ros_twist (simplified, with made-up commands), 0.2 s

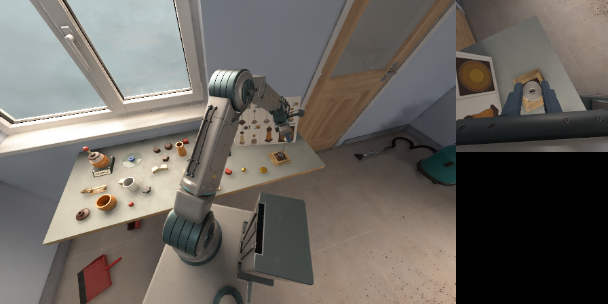R -269 -549 196, -49 -6 -87, -12 99 0, 29. Base. Head -79 52. Camera -62 75 791, 12 -61 -78, -98 -20 0

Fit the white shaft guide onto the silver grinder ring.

twist: {linear: {x: -0.018, y: -0.019, z: -0.010}, angular: {x: 0.02, y: 0.03, z: 0.04}}
gripper: {position: 0.000}
cmd_vel: {linear: {x: 0.000, y: 0.000}, angular: {z: 0.00}}
head: {pan: 0.00, tilt: 0.00}
